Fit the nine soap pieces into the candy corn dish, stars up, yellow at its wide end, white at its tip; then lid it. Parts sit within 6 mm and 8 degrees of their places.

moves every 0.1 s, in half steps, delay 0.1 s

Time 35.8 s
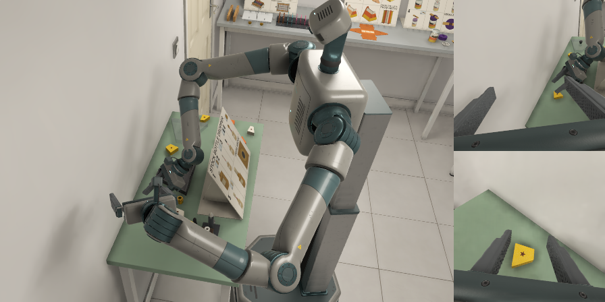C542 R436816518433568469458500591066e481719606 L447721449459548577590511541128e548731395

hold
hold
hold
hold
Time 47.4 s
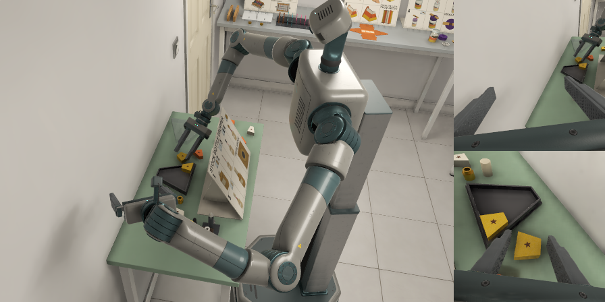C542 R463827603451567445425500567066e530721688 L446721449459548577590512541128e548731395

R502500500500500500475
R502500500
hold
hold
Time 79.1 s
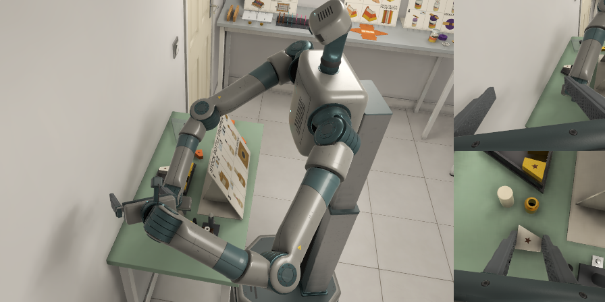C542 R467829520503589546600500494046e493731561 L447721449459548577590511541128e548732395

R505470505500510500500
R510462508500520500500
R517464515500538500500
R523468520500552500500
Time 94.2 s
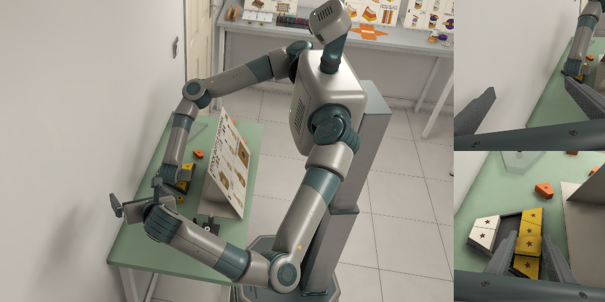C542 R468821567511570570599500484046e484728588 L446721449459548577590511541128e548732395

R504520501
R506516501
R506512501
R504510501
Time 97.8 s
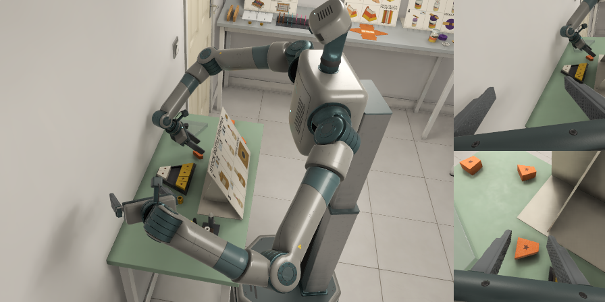C542 R485820611561576521533500406066e495725650 L446721449459548577590511541128e548732395

R503514504
R503528504
R504538501
R504536501
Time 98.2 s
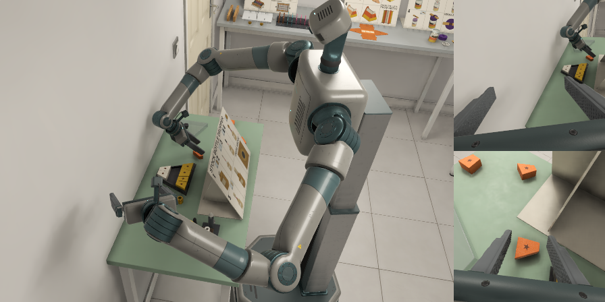C542 R485822611561577521533500406066e496726650 L447721449459548577590512541128e548732395

R502528500
R502518500
hold
R502504502500500500475
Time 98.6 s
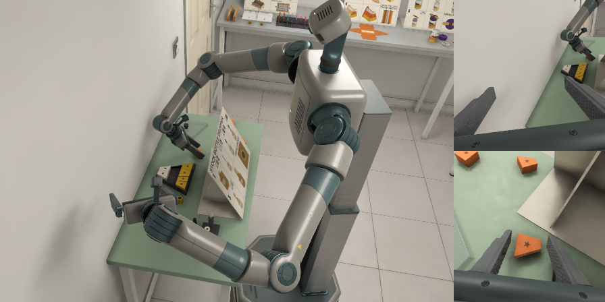C542 R486827611561576521533500406066e496729648 L446721449459548577590511541128e548732395

hold
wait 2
R502498502
R502492502500500502493
R504482501500502502504
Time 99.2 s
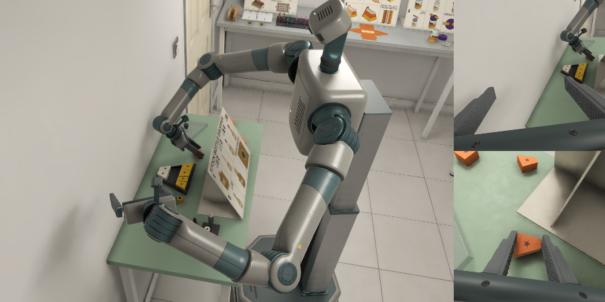C542 R486828611561576521533500406046e496730647 L447721449459548577590512541128e548732395

R508470498500508502500e499480515
R516460497498518500500e503476526
R524462489498536500500
R530468486498552502500
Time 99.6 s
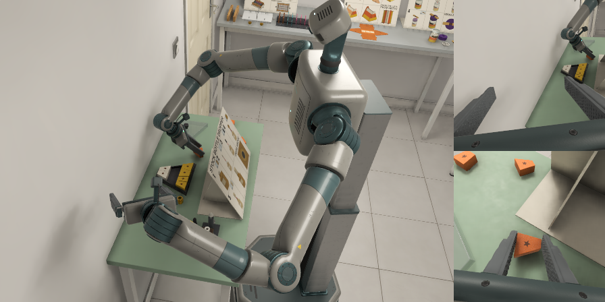C542 R486824611561577519530501405046e496727650 L446721449459548577590511541128e548732395

R532478479498564502500
R530486475498572502500
R523490471500576502500
R514494469500578502500
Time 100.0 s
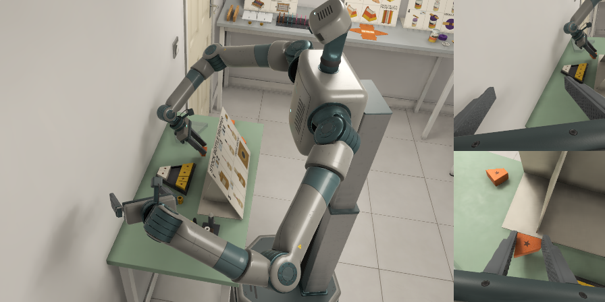C542 R491820608563578499499500400046e502725660 L447721449459548577590512541128e548731395

R501496465500580502500e546496556
R493498465500580502500
R480498461498580500500
R471496461498578500500
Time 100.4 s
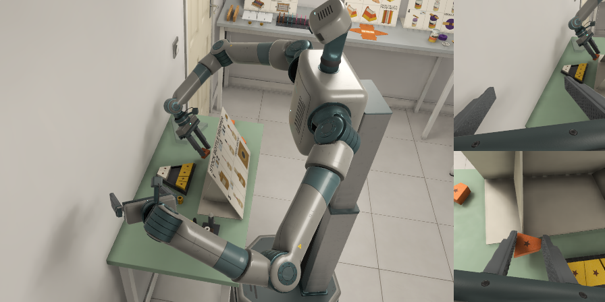C542 R492820601554579470451501413046e512725672 L447721449459548577590512541128e548732395

R461496459498578500500
R451496459498578500500
R442498457498580500500e525502521
R432496457498580500500e518498517
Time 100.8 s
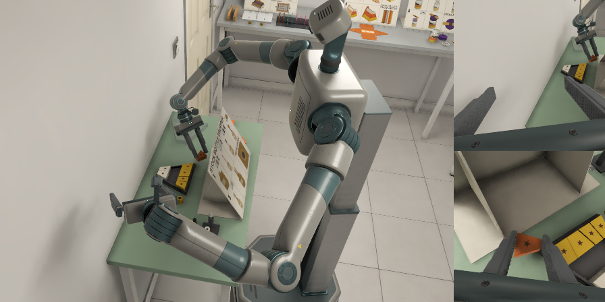C542 R485820595536579450419500442046e518725678 L447721449459548577590512541128e548732395

R421496455498578498500
R413494455496578499500
R409492456496574501500
R412492459496568501500
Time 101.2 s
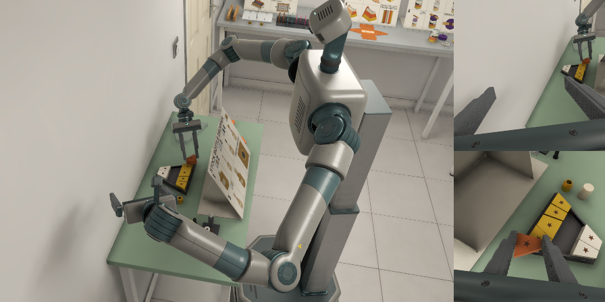C542 R474819588515578439403501476046e519725679 L447721449459548577590512541128e548732395

R423492465496556501500
R439494472496542501500
R462494483498526502500
R480496492
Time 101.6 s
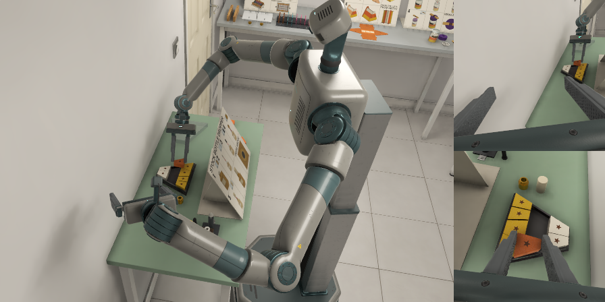C542 R460819582493577436401501512046e517725677 L446721449459548577590512541128e548732395

hold
R500498500500502500500
hold
hold
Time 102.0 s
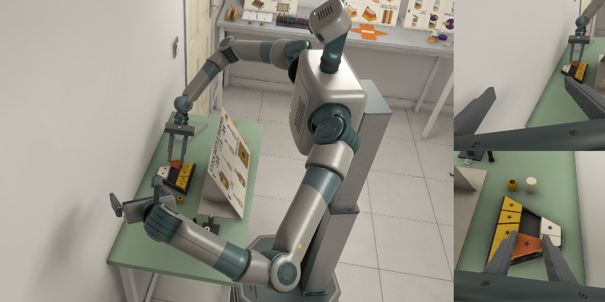C542 R458818581490577437401500516046e517725677 L447721449459548577590512541128e548732395

R502504498
R501510496
R503518495
R504522497
R504524499
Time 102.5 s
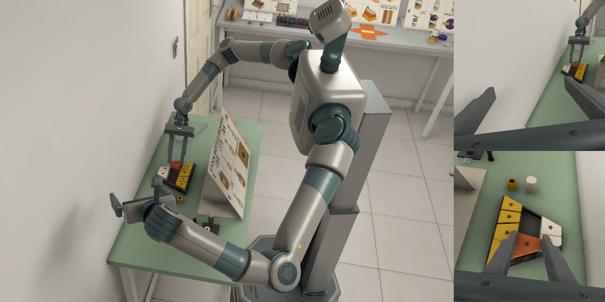C542 R458820581490577437401500516046e517726676 L447721449459548577590512541128e548732395

R502524502e496514489
R501518504e496510491
R501512504e496508493
R501506504e497506495
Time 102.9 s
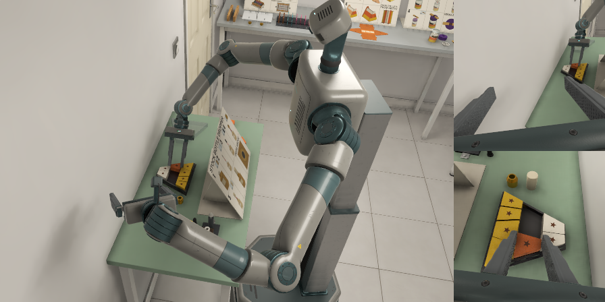C542 R458824581490577437401500516046e517728675 L446721449459548577590512541128e548732395

Re499506496
R502500502
hold
hold
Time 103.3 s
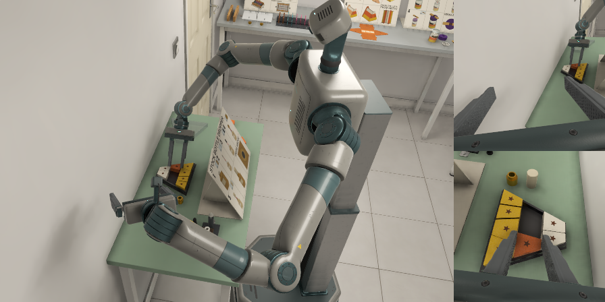C542 R458825581490577437401500516046e517729675 L447721449459548577590512541128e548732395

R502500502500500500510
R502498502500500500508
hold
hold
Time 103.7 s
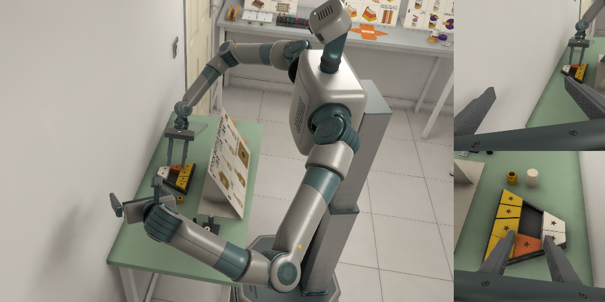C542 R458825581490577437401500516054e517729675 L447721449459548577590512541128e548732395

R502496502500500500504
R502488502
R502478502500500500509
R503460504
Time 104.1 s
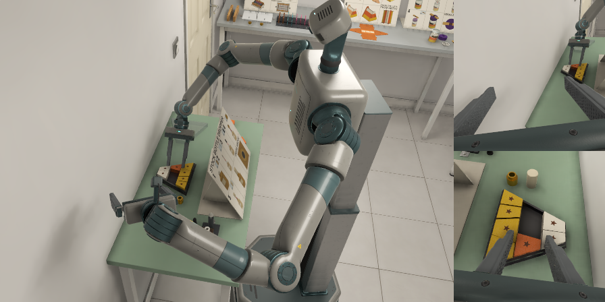C542 R458824581490577437401500516066e517728675 L446721449459548577590511541128e548732395

R506442509
R518420527498504500500e518448539
R533410552498506500500
R550414584498510500500
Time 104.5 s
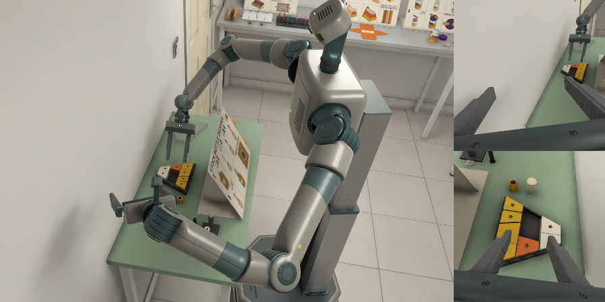C542 R459815583489577437401500517066e518724678 L446721449459548577590511541128e548732395

R568430609498512500500
R581450624498514500500
R588464631498516500500
R592476630498518500500
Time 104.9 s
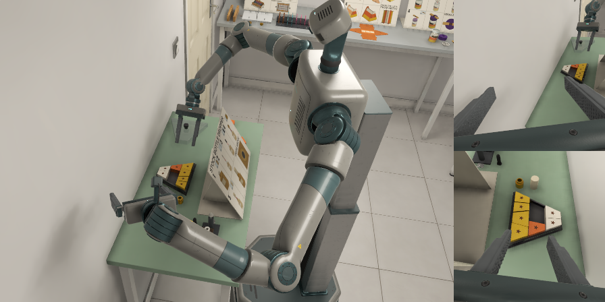C542 R471804603484576437403500525066e538710695 L447721449459548577590512541128e548732395

R594484629498520500500
R600492626500520500500
R605498623500522498500
R614504615502524498500
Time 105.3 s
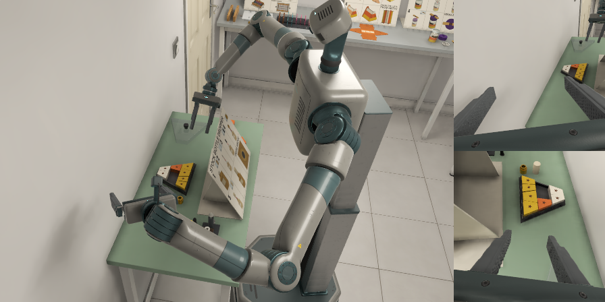C542 R484802622477576439406500534066e554703703 L447721449459548577590512541128e548732395

R620510608504526497500
R630516594505528497500
R636526576505530497500
R642540546507534494500
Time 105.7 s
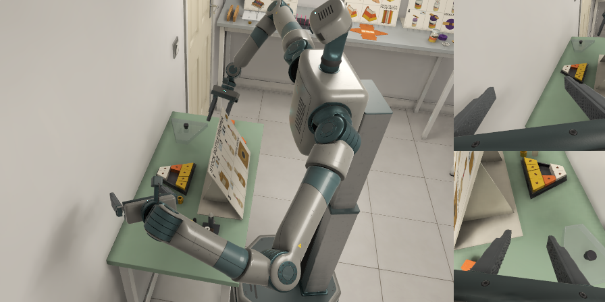C542 R504804639470577444412500548066e572691707 L447721449459548577590512541128e548732395

R641552518509534494500
R628562486511532492500
R610566467509528492500
R586562460509520492500
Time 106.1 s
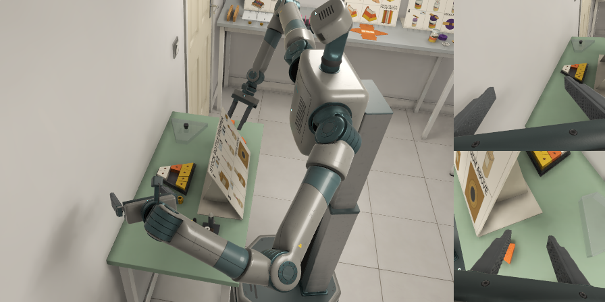C542 R525812641462580454423500563066e580686708 L447721449459548577590512541128e547732395

R562552465507514494500
R537534474
R522518487502504498500
hold
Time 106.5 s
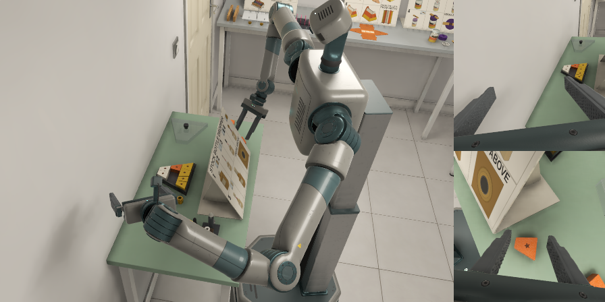C542 R534820635461583460428500569066e574693708 L446721449459548577590511541128e547732395

hold
hold
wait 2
R500498498
R499498496
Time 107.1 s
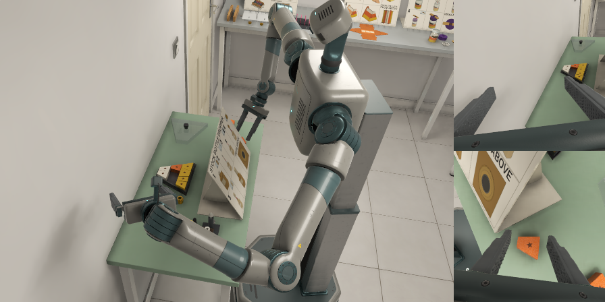C542 R535821635461583460428500570066e573694707 L446721449459548577590512541128e547732395

hold
hold
R502500500
hold
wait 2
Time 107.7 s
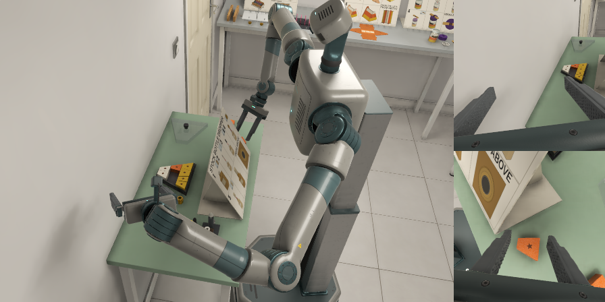C542 R534821635461583460428500570066e573694707 L446721449459548577590512541128e547732395

R502512500
R502526502
R502534502
R502534502500502502500
R502528500
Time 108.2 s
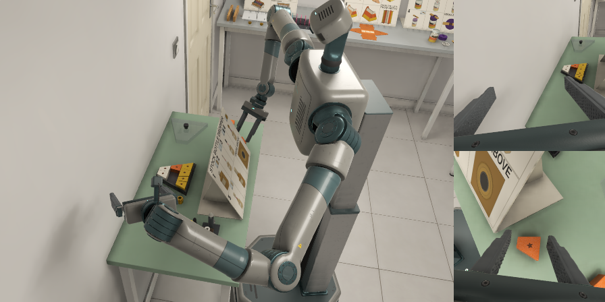C542 R534825635461583460428500570066e570698707 L447721449459548577590512541128e547732395

R502520502
hold
R502504500500500500475
hold
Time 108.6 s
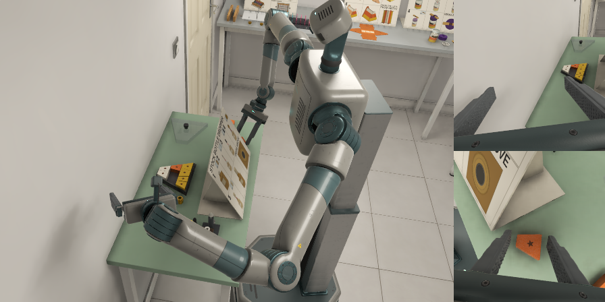C542 R534828635460583460429500570065e569701706 L446721449459548577590512541128e547732395

hold
hold
R502498500
R502492500500500500493
R502482502500500500504
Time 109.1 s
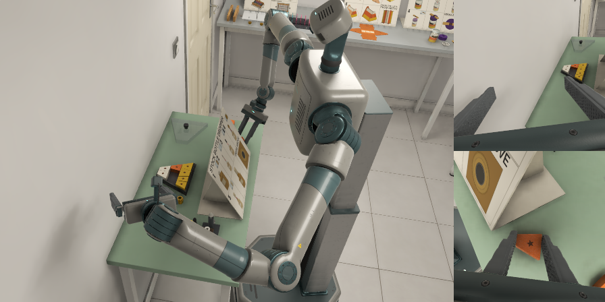C542 R534828635460583460429500570046e569701706 L447721449459548577590512541128e547732395

R501462504500496500500
R500446508500492500500
R495446513502486500500
R493454516502482498500
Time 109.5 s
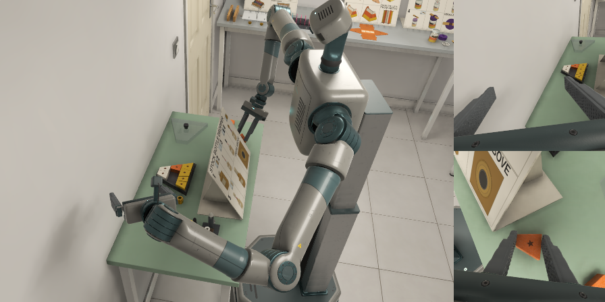C542 R534821636462583459426500568046e573694708 L447721449459548577590512541128e547732395

R492462520502478498500
R490466522500478500500
R490466522500476500500
R488470521500478500500
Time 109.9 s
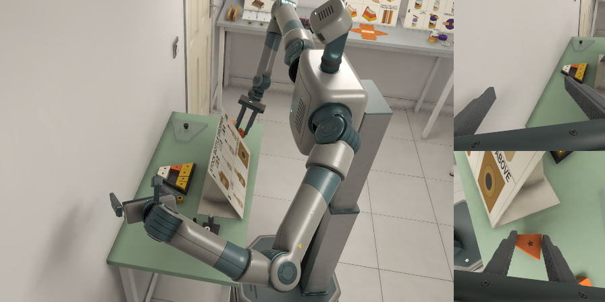C542 R532816639468584456419500558046e576687708 L446721449459548577590512541128e547732395

R491476516500480500500
R491484514500480500500
R492490512502482502500
R492492512502482500500
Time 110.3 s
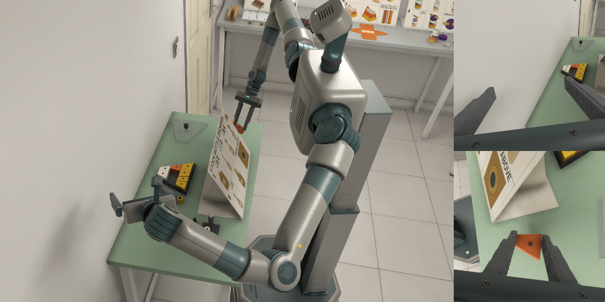C542 R531813642473584453413500550046e574683708 L446721449459548577590512541128e547732395

R494490511502484500500
R494490511500484500500
R494490511500484500500
R492492512500482500500
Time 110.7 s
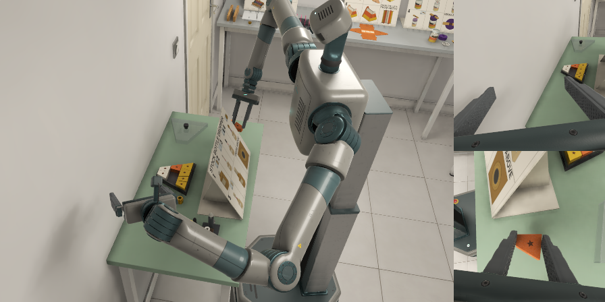C542 R529812644478584451409500541046e569680707 L446721449459548577590512541128e547732395

R495492513502482500500
R488488519502470500500e472488494
R477484527504450499500e470490494
R468482531504430501500
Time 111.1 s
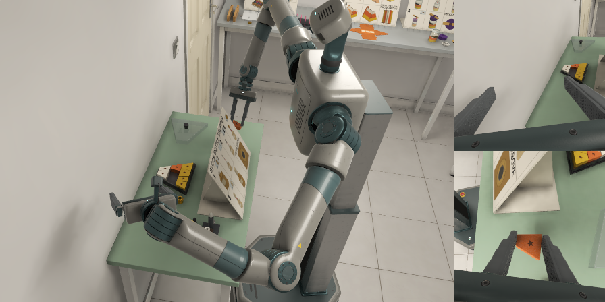C542 R526810646487585448403500525046e565677706 L447721449459548577590512541128e548732395

R464486534506420501500
R465488528506420501500
R466490521506426501500
R468492515506432501500
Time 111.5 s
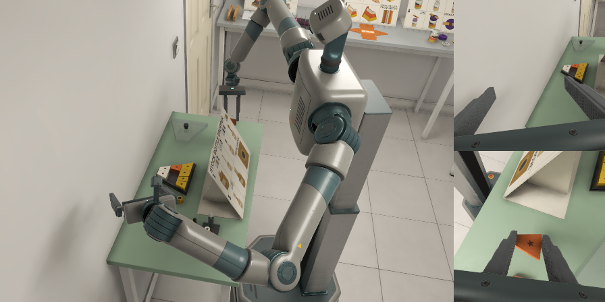C542 R520808650509586449402500481046e563684706 L446721449459548577590511541128e548732395

R469494510506438501500
R469496507507440503500e551702481
R469496498507440503500e515688466
R467496487505438503500
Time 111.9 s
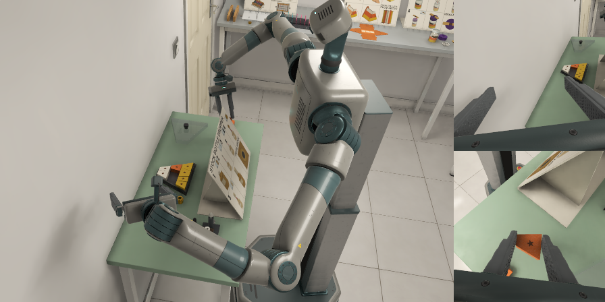C542 R515807651525587458414500449046e571712705 L447720449459548577590512541128e548732395

R463496477502434502500
R458496466502428502500
R454496456502422502500
R450498445502418502500
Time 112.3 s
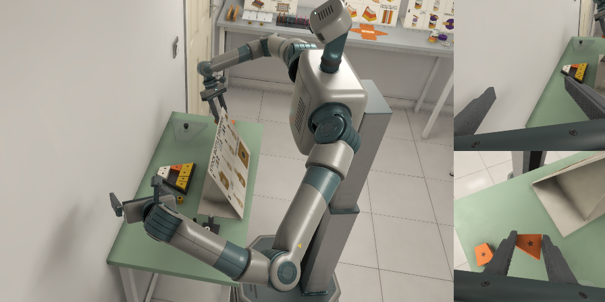C542 R509807647538588471440500420046e561732697 L446721449459548577590511541128e547732395

R448498435502416502500e375562428
R446498425500414502500e365532430
R442498418500414502500e357506430
R440500410500414502500e355496422
